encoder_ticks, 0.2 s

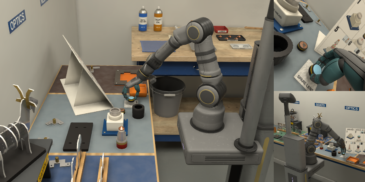R joints 33 11 -12 127 65 32 -101, 393 -205 892, 0 0 -100, 100 5 0, 26, tips 13 21 104, 18 59 105, 3 60 105. Torso joints 516. Base. Camera 398 1151 1648, -2 -88 -47, -100 2 1
2423,2178,1912,3487,2792,2408,896,26,13,21,104,18,59,105,3,60,105,516,0,0,2048

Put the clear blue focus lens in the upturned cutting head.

2382,2082,1903,3452,2605,2489,1075,11,13,29,102,18,54,104,3,56,104,516,0,0,2048
